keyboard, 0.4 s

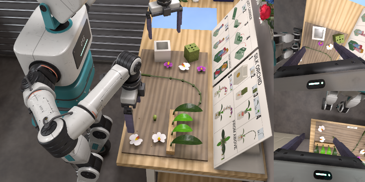R -62 917 689, 0 100 0, 16 0 99, 128. L 77 945 1184, 2 100 -1, 97 -1 26, 128. Base. Camera 1149, -4 75 66, 100 6 0

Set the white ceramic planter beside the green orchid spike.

L> a5 f34 w35 i1 e12 j1
